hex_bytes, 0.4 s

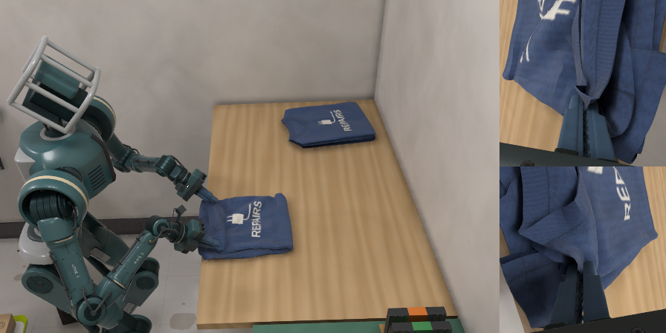R -156 1247 1258, 76 61 22, 63 -78 -1, 4. L -170 1250 1479, 76 61 -20, -63 78 0, 3. Base. Camera 2079, -2 60 80, 100 3 0

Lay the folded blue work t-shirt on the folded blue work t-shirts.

7F87D2835843801810F657F182C8307BF7FE7F3F75800800800
